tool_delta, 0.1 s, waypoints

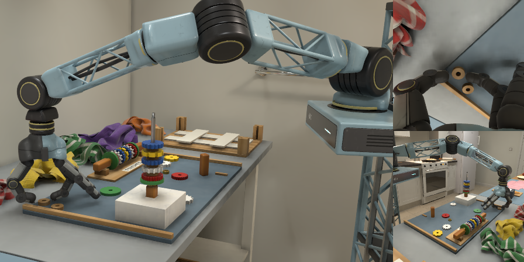R -370 439 1104, 0 100 0, 92 0 40, 34, tips 0 -32 158, 30 124 157, 0 25 160, -30 125 157. Camera 1243, 1 22 98, 100 -4 0

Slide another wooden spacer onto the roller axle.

R500500504500500499487t500507500i500499500m500492500r500500501
